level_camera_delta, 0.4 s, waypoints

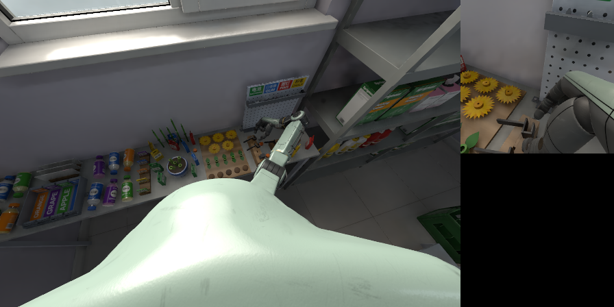R 170 752 567, -44 87 -20, -38 2 92, 21, tips 20 28 149, 20 84 150, 8 53 89, -13 48 79. Base. Camera 1679, 0 87 50, 100 0 0

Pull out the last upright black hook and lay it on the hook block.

R509486460497555492501t500500500i500500500m500500500r500500499 B500500500
